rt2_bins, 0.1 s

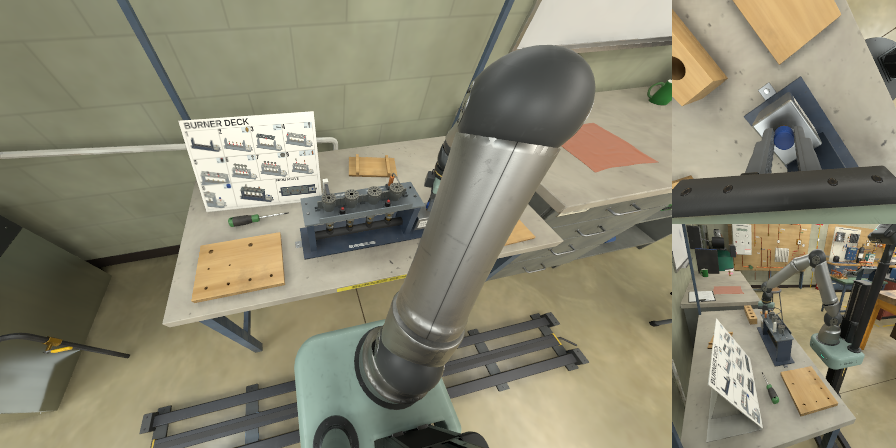R 420 -262 96, -1 -1 -100, -87 49 0, 23. Base. Camera 5 135 635, 59 -12 -80, -20 -98 0

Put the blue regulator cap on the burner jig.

0 128 128 128 128 128 128 255 128 128 128
